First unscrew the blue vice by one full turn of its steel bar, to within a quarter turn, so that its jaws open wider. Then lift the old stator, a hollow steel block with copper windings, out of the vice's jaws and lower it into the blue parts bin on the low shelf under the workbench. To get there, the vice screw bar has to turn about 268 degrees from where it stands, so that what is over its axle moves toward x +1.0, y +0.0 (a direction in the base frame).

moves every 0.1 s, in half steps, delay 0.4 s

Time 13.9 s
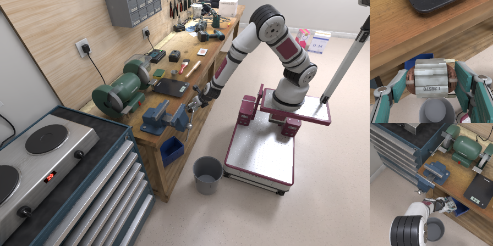C545 R502687469464579549581500559066e567562433

hold
hold
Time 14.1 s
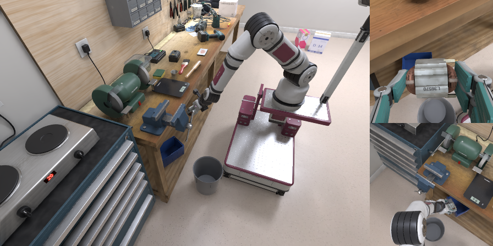C545 R502694470465579550582499558066e563566431

R502496499
R502502499e502508490
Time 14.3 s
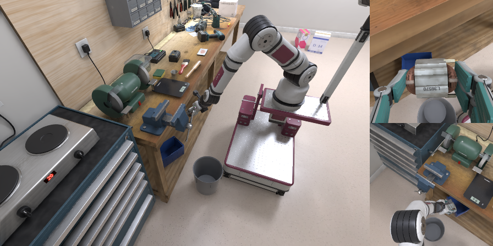C545 R502695470465579551582500557066e563567431

R502512499e500516482
R502518499e499524479
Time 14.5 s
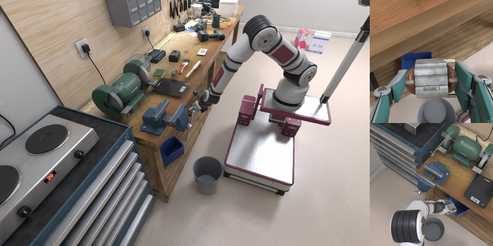C545 R502695470465579551582500557066e563567431

R500522500e498528481
R500530498e497536479
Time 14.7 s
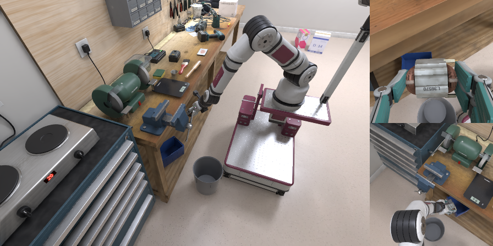C545 R502695470465579551582500557066e563567430

R502534500e495540476
R502540500e491544475
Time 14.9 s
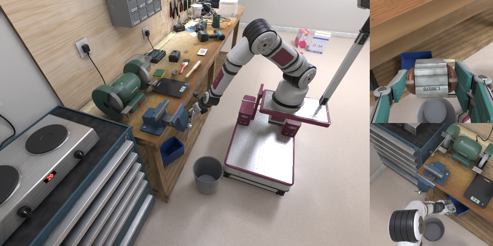C545 R503698470465579551582500557066e563570429

R502546500e487550475
R502540500e490544481
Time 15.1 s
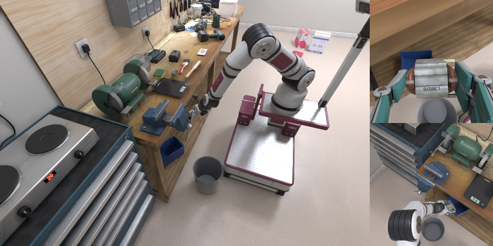C545 R502701469465579551582500558066e562573426

R504534501e495536487
R503534503e494536490
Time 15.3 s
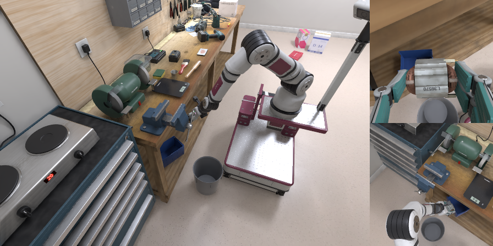C545 R502706469465579551582500557066e561578424

R502536500e494538492
R502534500e493538494
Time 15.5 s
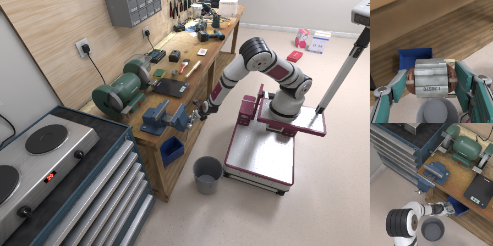C545 R502712469465579551582499558066e560583421

R502530500e495534495
R501528502e497532497
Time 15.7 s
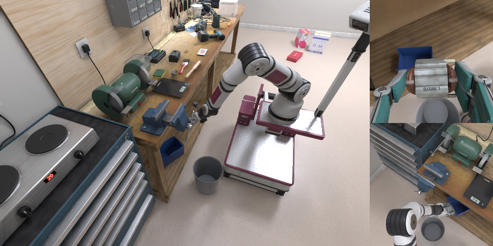C545 R502716469465579551582500558066e559588420

R502534500e494536499
R504538501e492538500
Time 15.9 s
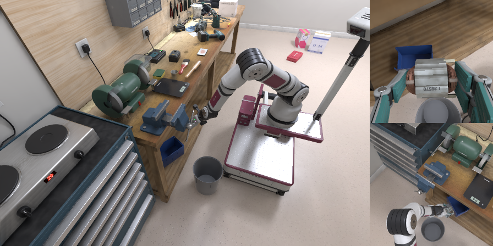C545 R502721469465579551582500557066e558592419

R504536501e494538501
R502532500e496536499
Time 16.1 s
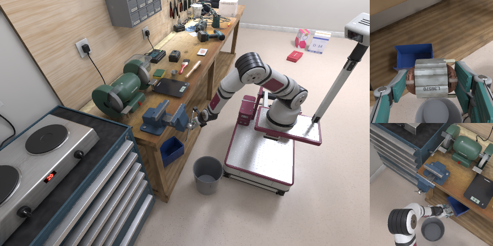C545 R502725469465579551582500557066e557596418

R502532500e498534500
R501534502e495536503
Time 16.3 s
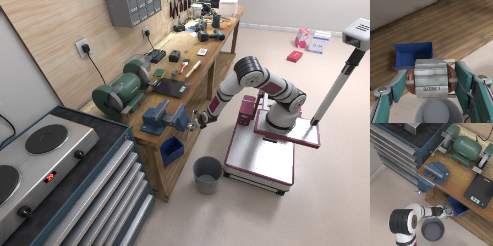C545 R502730469465579551582500557066e556600418

R501536502e495538503
R502534500e498538501
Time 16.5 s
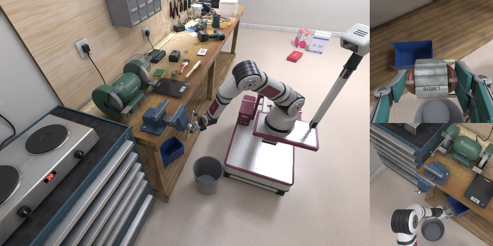C545 R502734469465579551582500557066e555605419

R502536500e498538501
R502536500e498538501
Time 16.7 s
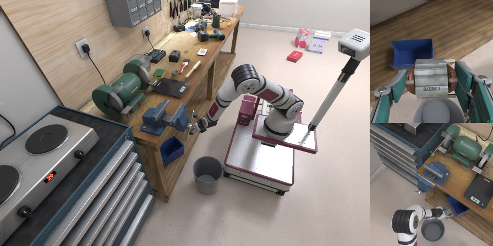C545 R502738469465579551582499557066e555609419

R504536501e497538503
R504534501e498538501
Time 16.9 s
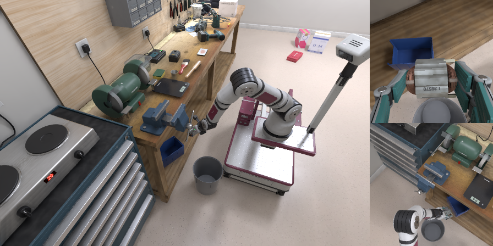C545 R502743470465579551582500557066e554613419

R501532502e500536502
R502534500e500538502
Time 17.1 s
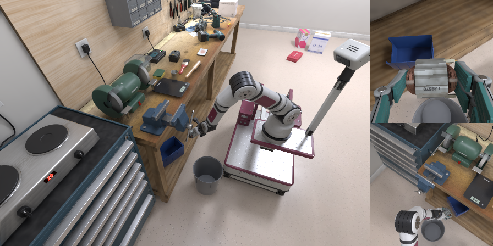C545 R502748470465579551582499557066e554617420

R502538500e498540501
R502534500e500538502
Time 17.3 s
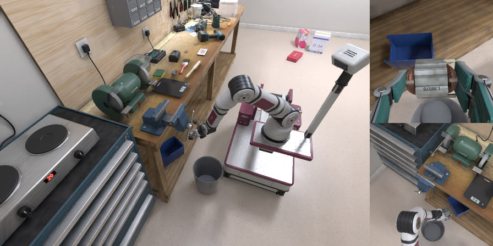C545 R503753470465579551582499557066e553622420

R502532500e501536502
R502536500e500538502
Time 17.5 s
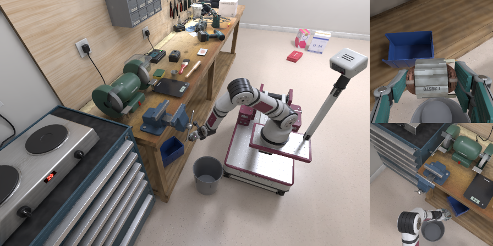C545 R502757470465579551582499557066e553626420

R501536502e500540502
R501534502e501540502
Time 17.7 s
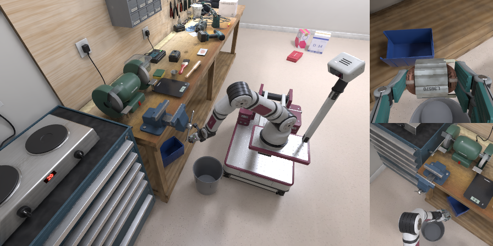C545 R502762470465579551582499557066e553630421

R502534500e501538502
R502534500e502538500
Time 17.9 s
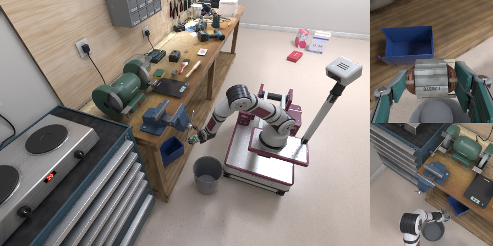C545 R503766470465579551582499557066e553635421

R502534500e501540502
R502536500e501540502
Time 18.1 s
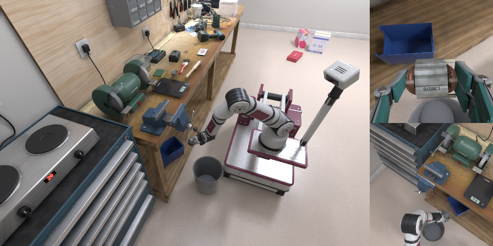C545 R503771470465579551582500557066e552639421

R502534500e501540502
R502530500e504536501
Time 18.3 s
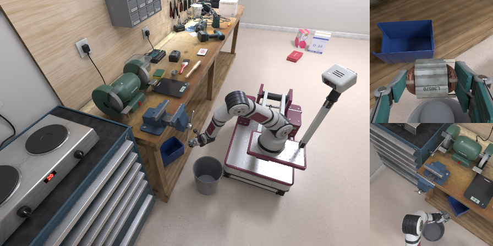C545 R503775470465579551582499557066e552644422

R502524500e508532500
R502520500e508526500
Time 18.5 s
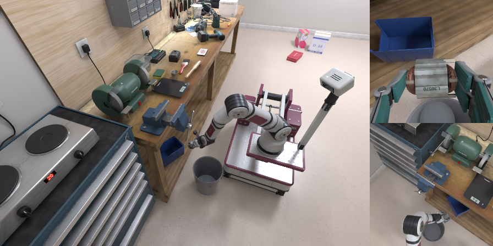C545 R503780470465579551582499557066e552648422

R500512500e504518501
R500504500e500512502
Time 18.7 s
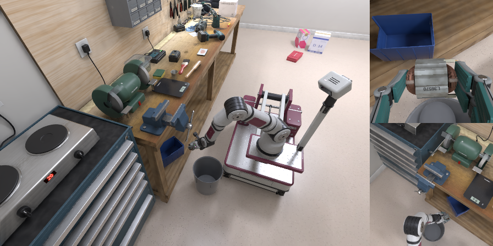C545 R503784470465579551582499557066e552653422

Re500504502
hold
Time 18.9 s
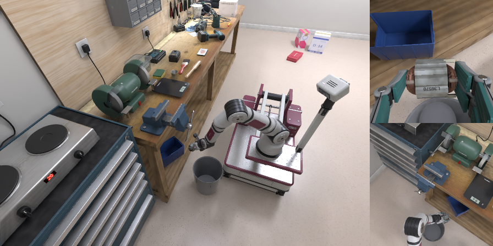C545 R503787470465579551582499557066e553656423

hold
R480504514498496500500
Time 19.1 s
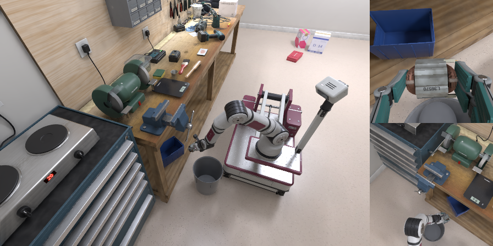C545 R503789470465579551582500557066e554659423

R456512531498494500500
R436520545497492497500
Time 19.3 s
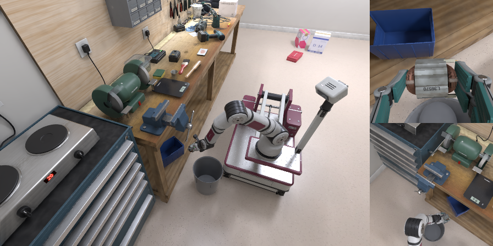C545 R503789470465579551582500557066e554659423

R422524552497490497500
R415526556497490497500
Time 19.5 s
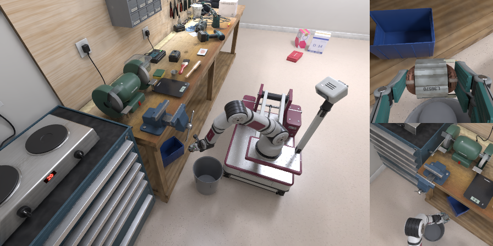C545 R502789470465579550582500558066e554659423

R415526556495490497500
R415524556495490497500
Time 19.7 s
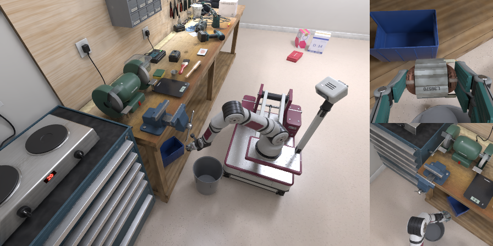C545 R496792475464580548580500560066e551662426

R413524556496488499500e458596484
R412522553498488500500e462592514
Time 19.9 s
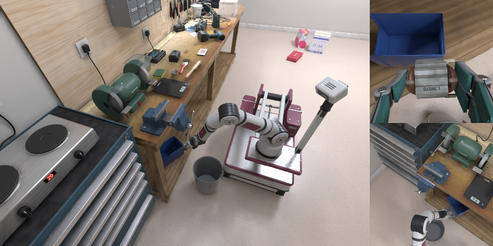C545 R487796481464581546578499563066e547667429

R415524558497490497500
R418532553495490497500
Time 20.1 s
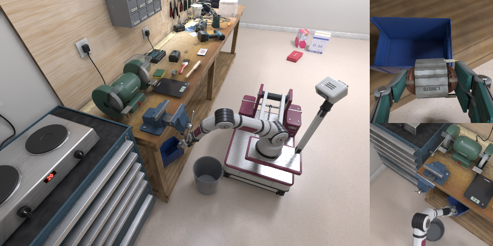C545 R478799487464583542576500565066e542675428

R429544549495490497500
R449556535493492494500
